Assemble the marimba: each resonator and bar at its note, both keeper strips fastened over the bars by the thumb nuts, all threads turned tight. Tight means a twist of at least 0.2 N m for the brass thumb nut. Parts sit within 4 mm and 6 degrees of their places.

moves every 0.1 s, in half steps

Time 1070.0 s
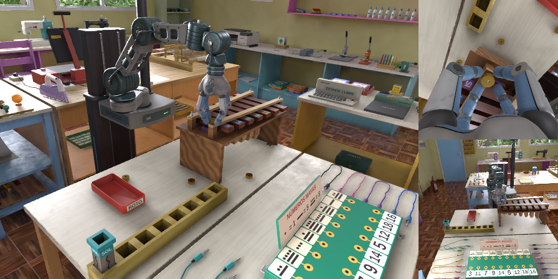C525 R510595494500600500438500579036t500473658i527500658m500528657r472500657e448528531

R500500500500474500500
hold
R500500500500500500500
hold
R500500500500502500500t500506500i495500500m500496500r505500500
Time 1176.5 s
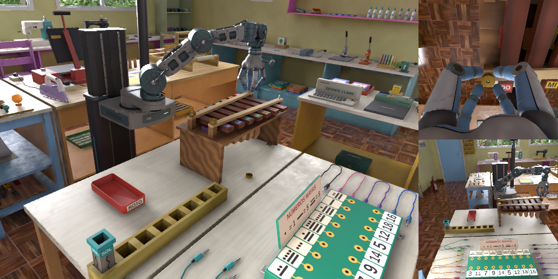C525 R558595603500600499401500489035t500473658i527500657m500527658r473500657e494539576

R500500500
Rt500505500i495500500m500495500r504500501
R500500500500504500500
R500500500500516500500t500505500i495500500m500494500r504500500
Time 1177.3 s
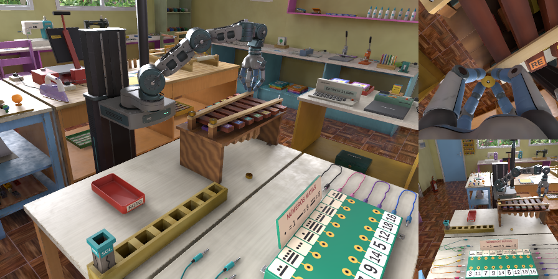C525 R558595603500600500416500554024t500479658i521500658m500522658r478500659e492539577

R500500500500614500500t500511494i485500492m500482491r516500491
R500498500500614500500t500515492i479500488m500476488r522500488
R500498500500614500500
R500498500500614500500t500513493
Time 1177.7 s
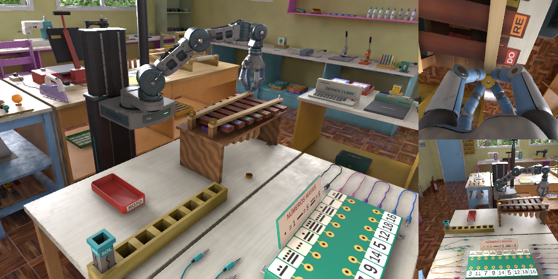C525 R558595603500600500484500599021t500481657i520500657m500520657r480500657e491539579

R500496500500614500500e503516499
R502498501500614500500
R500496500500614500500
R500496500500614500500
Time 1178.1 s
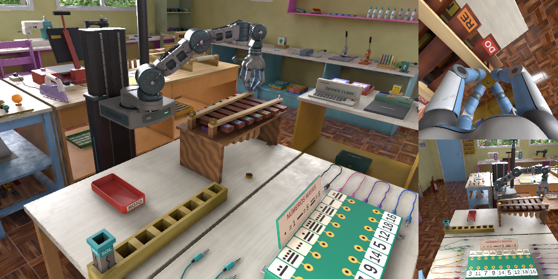C525 R558595603500600500562500578021t500480657i520500657m500520658r480500657e491540580

R500496500500614500500
R500496500500614500500
R500496500498614499500
R500496500498614499500
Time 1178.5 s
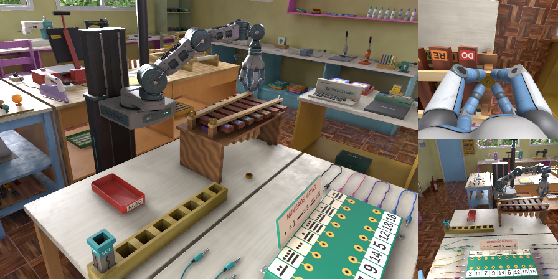C525 R558595603500600500600500507021t500480657i520500657m500520658r480500657e491539584

R501496498500614500500
R501496498500614500500
R501496498500614500500
R500496500500614500500
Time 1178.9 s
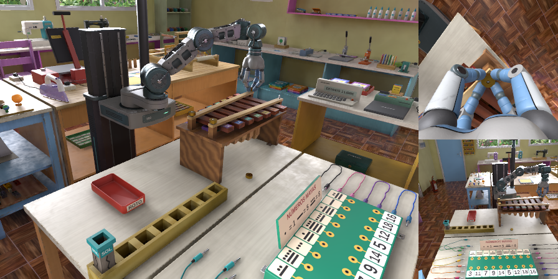C525 R558595603500600501572500430021t500480657i520500657m500520658r480500657e494539589

R500496500499614502500
R500496500499614502500
R500496500498614499500e508496514
R500496500498612499500e500494504
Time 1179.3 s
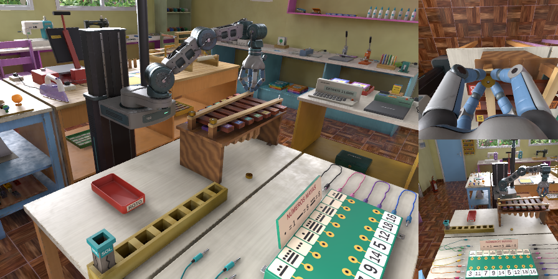C525 R558595603500600500497500400021t500480657i520500657m500520658r480500657e497539593

R498496499500612500500e497496498
R500496500500614500500e498498499
R498496499500614500500e502498504
R498496499500608500500e500498500
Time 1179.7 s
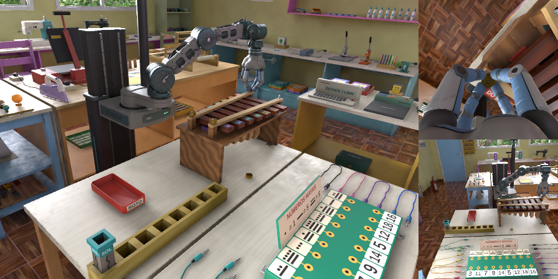C525 R558595603500600500425500434021t500480657i520500657m500520658r480500657e497539593

R500496500500570500500
hold
hold
hold
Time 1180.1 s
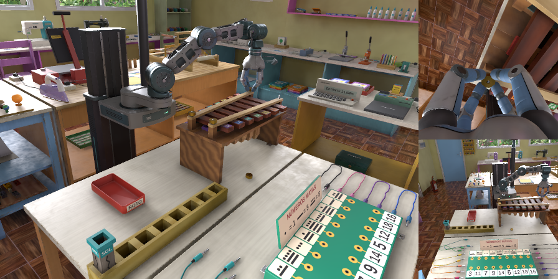C525 R558595603500600500413500451021t500480657i520500657m500520658r480500657e497539594

R500496500501494498500t500507497i489500495m500489495r511500495
R500496500501484498500t500501500i501500500m500501500r501500500
R498498499500446500500t500498500i502500500m500502500r498500500
R498498499500408500500t500496500i504500500m500504500r496500500
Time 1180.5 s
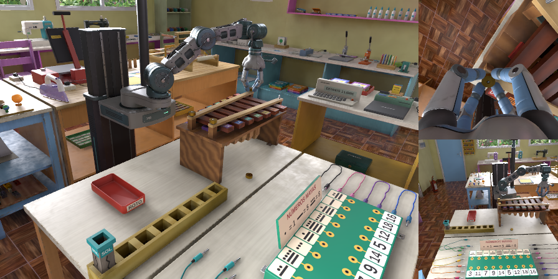C525 R558595603500600500429500430025t500479657i522500658m500523658r478500658e496539592

R498498499500390500500t500494499i506500499m500505499r495500499
R500500500500386500500t500494500r495500500
R500500500500386500500i503500500r497500500
R500500500502386501500t500499500m500501500r499500500
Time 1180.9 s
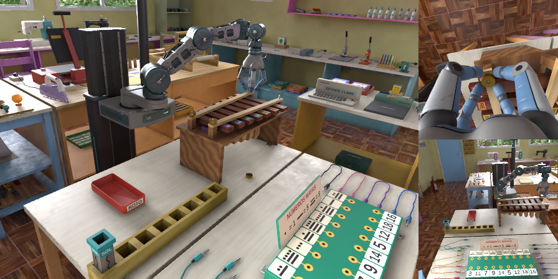C525 R558595603500600499504499400036t500472657i527500657m500527657r473500658e493538588

R499498497502386501500
R501498498503386499500t500501500
R500498500503386499500
R500500500500388500500
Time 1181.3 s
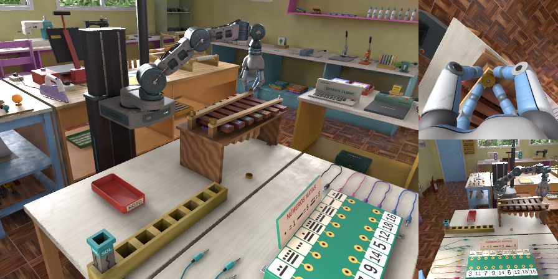C525 R558595603500600500577500436035t500473657i527500657m500527657r473500658e491539583

R500500500500388500500
R502498501500386500500
R501496498502386501500
R500496500502386501500
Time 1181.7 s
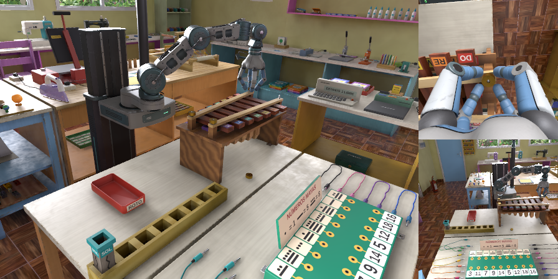C525 R558595603500600500599500514035t500473657i527500657m500527657r473500657e490537580

R500500500500386500500
R501502498500388500500e502508497
R501502498500388500500
R498500503500386500500
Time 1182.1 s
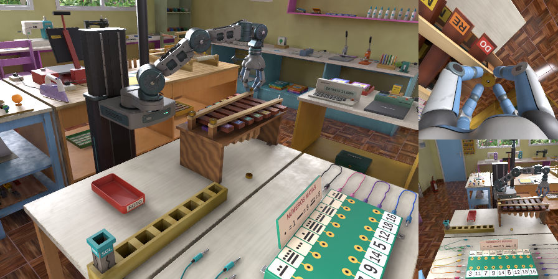C525 R558595603500600500557500582035t500473657i527500657m500527657r473500657e492539578

R498500499500386500500e499494497
R499500497502386501500e491494506
R501498503500386500500
R499498502500386500500e504528505
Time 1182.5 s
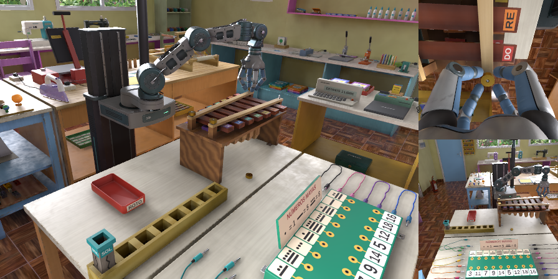C525 R558595603500600500477500597035t500473657i527500657m500527657r473500657e491538578

R500500496500386500500
R499500502500384500500
R501496503500386500500
R500500500500386500500
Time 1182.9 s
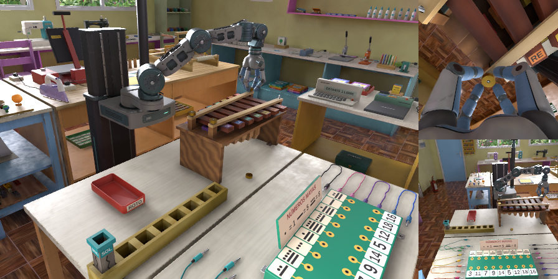C525 R558595603500600499413500549035t500473657i527500657m500527657r473500657e492539577

R500500500500386500500
R499500502500394500500
R500500500502434501500
R498500499502476501500
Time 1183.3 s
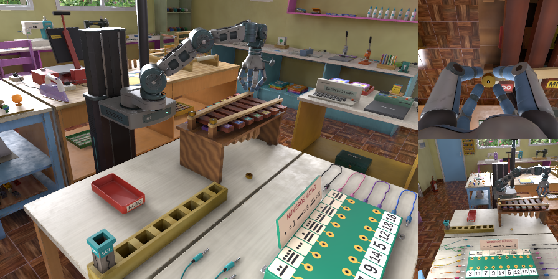C525 R558595603500600500401500489035t500473657i527500657m500527657r473500657e495539576

R498500499
R500500500500500500500
hold
R500500500
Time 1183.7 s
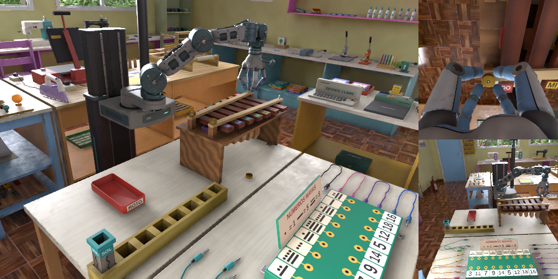C525 R558595603500600500401500489035t500473657i527500657m500527657r473500657e495539576

R498500499500504500500t500504500i495500500m500495500r505500500
R500500500500508500500
R500500500500534500500t500504500i495500500m500495500r505500500
R500500500500574500500t500504500i495500500m500495500r505500500
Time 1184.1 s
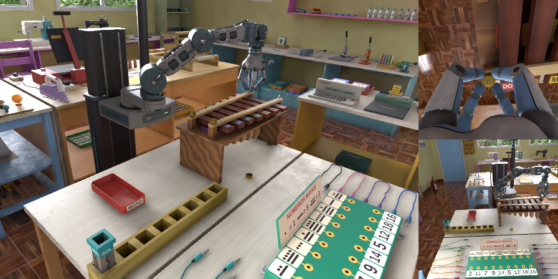C525 R558595603500600500400500507026t500478657i522500657m500523658r478500658e494539576

R500500500500604500500t500504500i495500500m500495500r505500500
R500500500500614500500t500504500i495500500m500499500r501500500
R500500500500614500500t500504498i493500496m500492496r508500496
R500500500500614500500t500509495i485500491m500484491r516500491
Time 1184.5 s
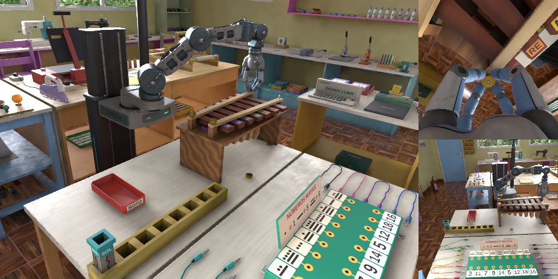C525 R558595603500600500437500577022t500480657i520500658m500521658r479500658e492538577

R499500502500614500500t500513493i479500488m500477488r523500488e495508504
R500498500498614499500m500479489e500520500
R500498500500614500500t500512494r521500489
R502498501500614500500
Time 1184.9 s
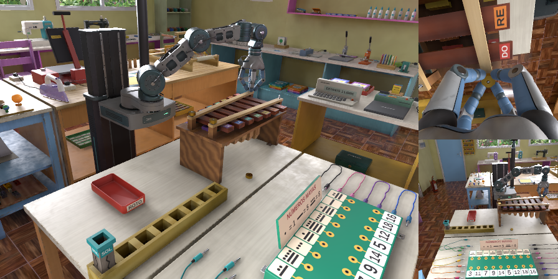C525 R558595603500600500515500599021t500480657i520500657m500520657r480500657e491539578

R500498500500614500500
R500498500500614500500
R500498500500614500500
R500498500500614500500e506498525
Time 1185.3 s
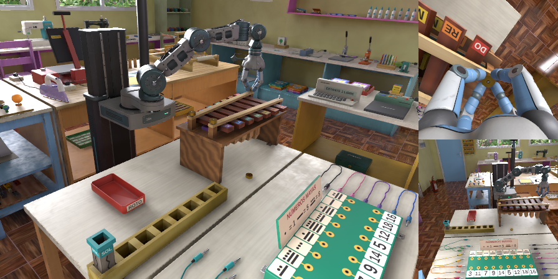C525 R558595603500600500583500555021t500480657i520500657m500520657r480500657e490539581

R500498500500614500500
R500498500500614500500
R500498500498614499500
R500498500498614499500
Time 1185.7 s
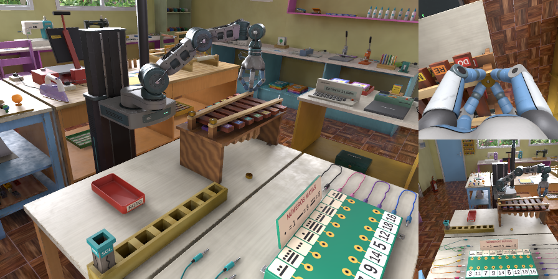C525 R558595603500600500597500475021t500480657i520500657m500520657r480500657e492539587

R501498498500612500500
R501498498500612500500
R501498498499614502500
R500496500499614502500
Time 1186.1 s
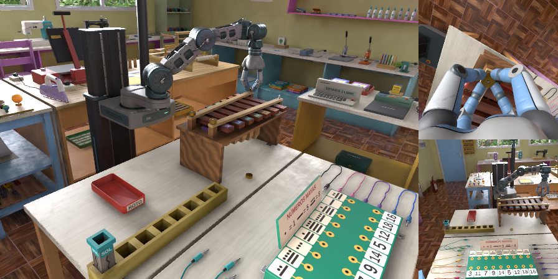C525 R558595603500600500547500412021t500480657i520500657m500520657r480500657e496539591

R500496500500614500500e509496513
R500498500498614499500e501498506
R498496499498614499500e496496500
R500496500500614500500e498496499
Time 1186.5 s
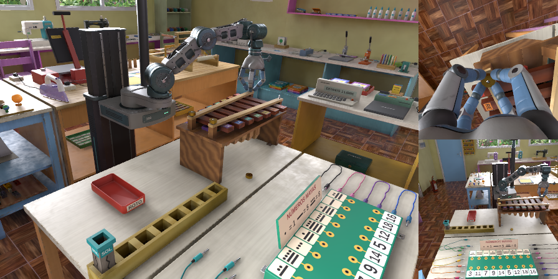C525 R558595603500600500467500406021t500480657i520500657m500520657r480500657e497539593

R498496499500614500500e498496499
R498496499500614500500e498496499
R500496500500590500500
R498496499501546498500
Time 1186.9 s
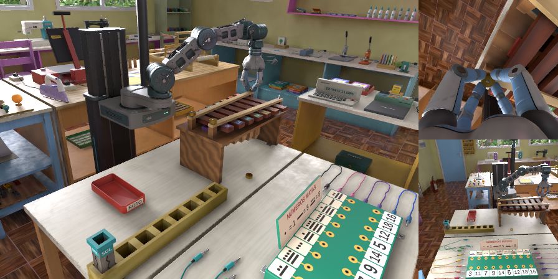C525 R558595603500600500414500450021t500480657i520500657m500520657r480500657e497539593

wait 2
Rt500508496i487500493m500486493r515500492
hold
R500496500500500500500
R500498500500498500500t500504498i493500497m500493497r508500497
R500498500500494500500t500501500i499500500m500499500r501500500
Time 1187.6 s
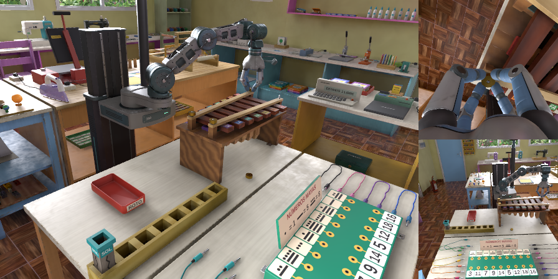C525 R558595603500600500413500451022t500480657i520500657m500521657r479500657e498539594

R500498500500466500500t500498500i502500500m500502500r498500500
R500498500500426500500t500496500i504500500m500504500r496500500e484496480
R498500499500396500500t500495499i504500499m500504499r496500499
R498500499500386500500t500497500
